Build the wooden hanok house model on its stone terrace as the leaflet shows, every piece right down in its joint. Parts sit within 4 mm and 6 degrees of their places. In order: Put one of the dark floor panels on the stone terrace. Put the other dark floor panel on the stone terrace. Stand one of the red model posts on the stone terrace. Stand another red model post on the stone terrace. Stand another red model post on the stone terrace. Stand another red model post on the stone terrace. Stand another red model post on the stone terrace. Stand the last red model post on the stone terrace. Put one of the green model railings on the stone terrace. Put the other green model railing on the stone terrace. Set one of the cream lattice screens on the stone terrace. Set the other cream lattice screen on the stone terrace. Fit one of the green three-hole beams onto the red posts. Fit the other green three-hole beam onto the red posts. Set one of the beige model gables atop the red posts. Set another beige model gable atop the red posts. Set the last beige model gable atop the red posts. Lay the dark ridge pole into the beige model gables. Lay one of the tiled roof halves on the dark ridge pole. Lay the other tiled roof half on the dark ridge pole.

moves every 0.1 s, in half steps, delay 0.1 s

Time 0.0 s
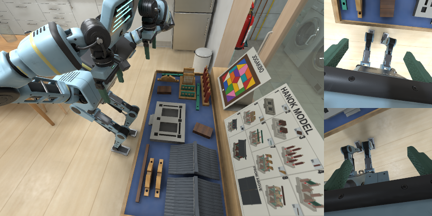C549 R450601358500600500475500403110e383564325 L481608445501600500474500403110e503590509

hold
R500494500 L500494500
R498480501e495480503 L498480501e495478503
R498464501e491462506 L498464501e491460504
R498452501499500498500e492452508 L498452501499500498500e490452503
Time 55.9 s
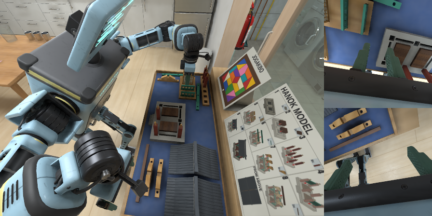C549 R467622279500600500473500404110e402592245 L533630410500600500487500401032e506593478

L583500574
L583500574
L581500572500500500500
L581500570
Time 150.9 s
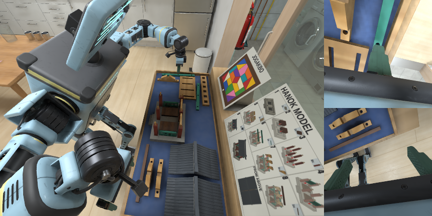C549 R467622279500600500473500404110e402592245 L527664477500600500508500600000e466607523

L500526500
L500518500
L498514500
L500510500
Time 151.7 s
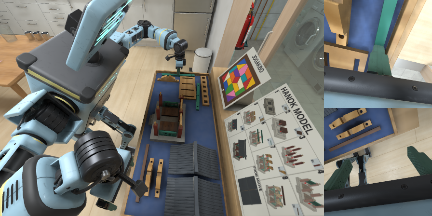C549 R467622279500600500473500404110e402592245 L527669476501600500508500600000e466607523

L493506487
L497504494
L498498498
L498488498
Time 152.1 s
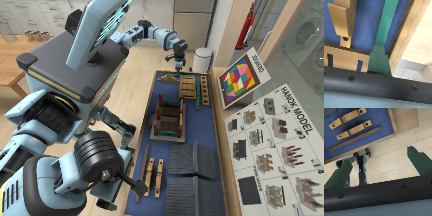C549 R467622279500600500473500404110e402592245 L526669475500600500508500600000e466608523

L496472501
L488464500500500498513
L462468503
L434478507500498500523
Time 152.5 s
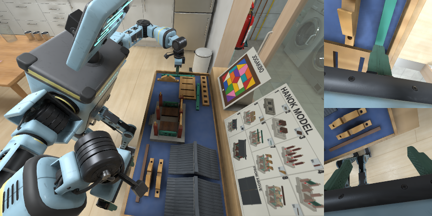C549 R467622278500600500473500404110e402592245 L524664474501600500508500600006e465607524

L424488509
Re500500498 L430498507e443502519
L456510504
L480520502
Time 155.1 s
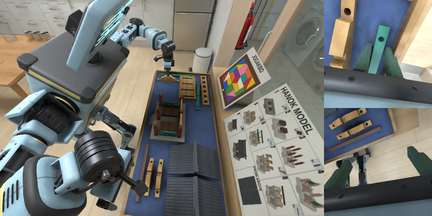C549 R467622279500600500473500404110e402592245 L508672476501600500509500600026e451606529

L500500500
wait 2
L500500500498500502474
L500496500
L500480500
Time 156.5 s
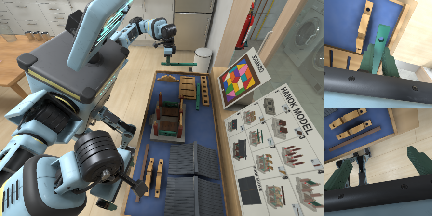C549 R467622279500600500473500404110e402592245 L507643471500600499502501600017e456604527

Re498500500 L484482397500464500500e584482459
L484490395498462500500
L486490397498462500500
L484490397500462502500
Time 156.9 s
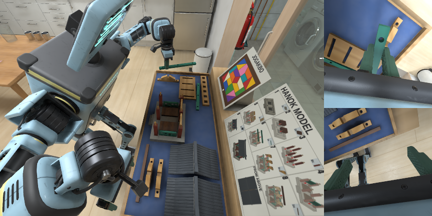C549 R467622279500600500473500404110e402592245 L503637450501600500476500597017e474601519

L484490397500462500500
L486490395500462498500e578470418
L486490395498462500500
L484488397498462500500
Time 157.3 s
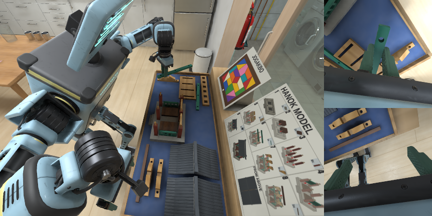C549 R467622279500600500473500404110e402591245 L500635427501600501450500587017e492596502

L484490397498462500500
L486490397500462500500e547470397
L486490397500462500500e537466395
L484488397500462500500e529470395
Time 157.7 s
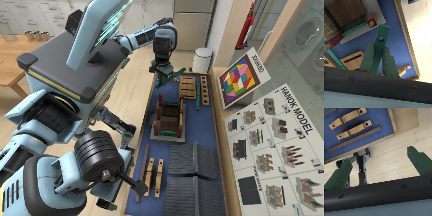C549 R467622279500600500473500404110e402591245 L497633405500600500428500569017e505590480

L484488397498464500500e519472397
L484490397498464498500
L484490395500462498500
L486488397500462500500
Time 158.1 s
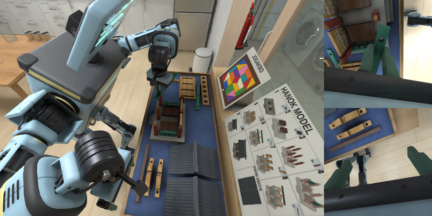C549 R467622279500600500473500404110e402592245 L494631382501600500411500546017e509583457

L486492397498462500500
L486506407498466498500e487488413
L489520423500472498500e486492425
L494530450498482500500
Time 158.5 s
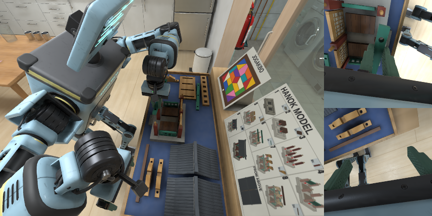C549 R467622278500600500473500404110e402592245 L490630361501600501402500520017e508580435

L498534480
L500524498
L500508502
hold
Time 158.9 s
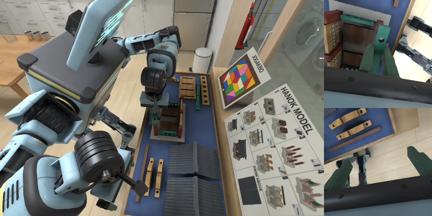C549 R467622279500600500473500404110e402591245 L489636354500600500401500513017e507582429

hold
hold
L500504500502500500500
L500508500
L500510500
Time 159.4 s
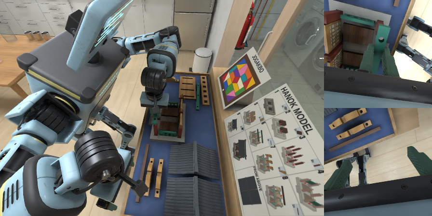C549 R467622279500600500473500404110e402591245 L489636354501600500401501513017e507582429

L500510500
L500508500
L500506500
L500506500
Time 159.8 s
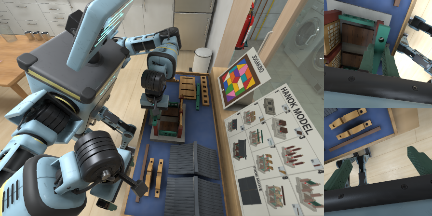C549 R467622279500600500473500404110e402591245 L489638354501600501401500513017e508583428

L500508500
L500510500
L500510500
L500510500
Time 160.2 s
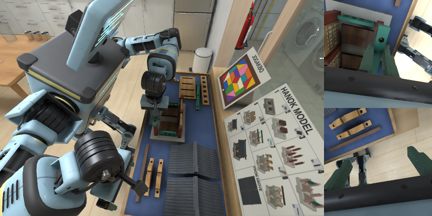C549 R467622279500600500473500404110e402591245 L489640354501600500401501513017e508584428

L500510500
L500512500
L500512500
L498510500
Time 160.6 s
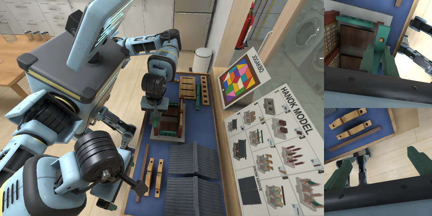C549 R467622279500600500473500404110e402591245 L489642354501600500401501513017e508586428

L498510500
L500506500
hold
L500500500
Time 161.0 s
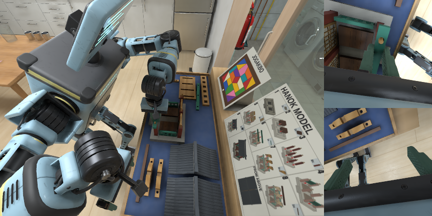C549 R467622279500600500473500404110e402591245 L489644354501600500401501513017e508587428

hold
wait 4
L500500500500500500512
hold
hold
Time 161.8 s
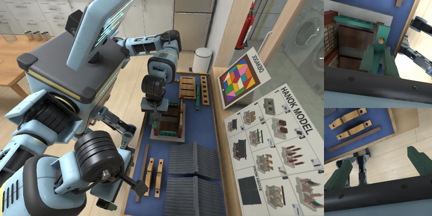C549 R467622279500600500473500404110e402591245 L489644354501600500401501513021e508587428

hold
L500488500
L500466500
L512446510
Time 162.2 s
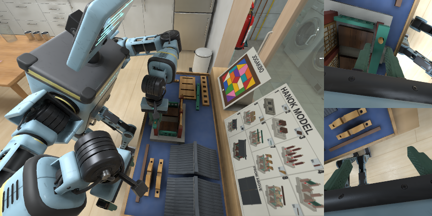C549 R467622279500600500473500404110e402591245 L489643354501600500401501513029e508586428

L532436526
L553450543
L571480560
L578504568500502502500e510508575
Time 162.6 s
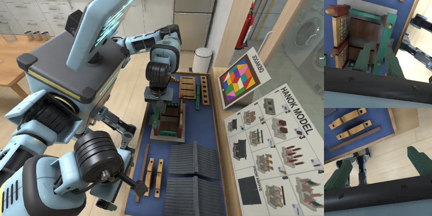C549 R467622278500600500473500404110e402591245 L495631359501600500401501513029e508582435

L581514572
L583514572500504500497
L583514572502504498497
L583514572
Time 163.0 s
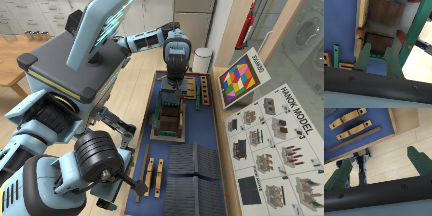C549 R467622279500600500473500404110e402591245 L513633374500600500401500515027e510585451

L581514570500502500500e496514556
L581514570500502500500e495514550
L583512570e494512544
L583518570500502500500e495516538
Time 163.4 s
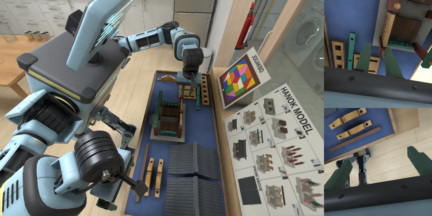C549 R467622279500600500473500404110e402591245 L530636389500600500401500516026e510589463

L580526568e496518531
L571544560500502498500
L558566548
L541584535
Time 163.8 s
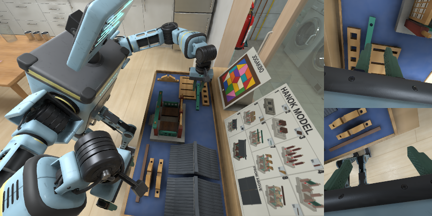C549 R467622279500600500473500404110e402592245 L547642403500600499402500518026e509593470

L520590517
L507578505e501532504
L500558502e502522500
L500534500e502512498
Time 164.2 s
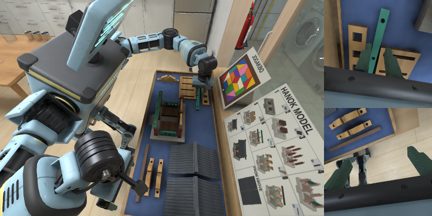C549 R467622279500600500473500404110e402592245 L553660408500600499402500518026e509602472

L500514500
L500504500500502500500
hold
hold
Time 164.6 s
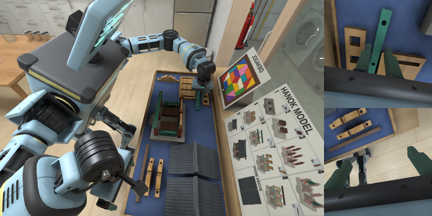C549 R467622279500600500473500404110e402592245 L553664408500600500402501518026e510604472

L500510498
L500520500
L500522500
L500518500
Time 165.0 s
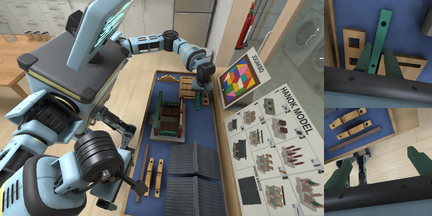C549 R467622279500600500473500404110e402592245 L553666408500600500402500519026e510605472

L498514500
L500514500
L500514500
L500512500
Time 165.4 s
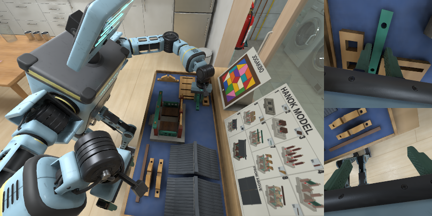C549 R467622279500600500473500404110e402592245 L553670408500600500402500519026e510607472

L500508500
hold
L500500500
L500498500500500500474
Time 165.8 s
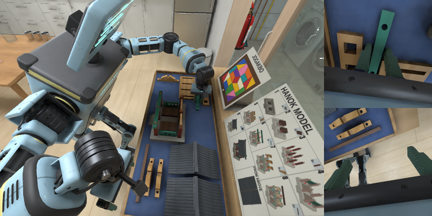C549 R467622279500600500473500404110e402592245 L553672408500600500402500519026e510607471

hold
hold
hold
L500498500
L500482500
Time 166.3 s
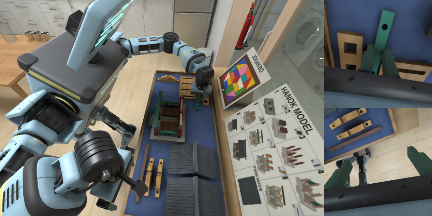C549 R467622279500600500473500404110e402592245 L553672408500600500402500519017e510607471

L500462498
L494440491
L488426480e502460489
L473430454500498500500
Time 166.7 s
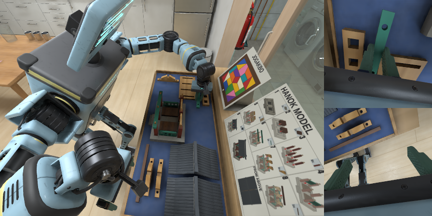C549 R467622279500600500473500404110e402592245 L553664408500600500402501519017e510604472

L458442433
L450452422502498502500
L450452420500498500500
L450452420500496500500e505470444
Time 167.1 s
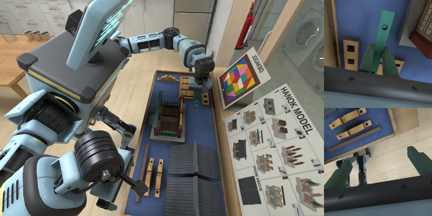C549 R467622279500600500473500404110e402591245 L545651395500600500402500517017e511598464

L450452420e502466436
L450452418500498500500e500468435
L450454420e498476435
L450452420500496500500e493472432
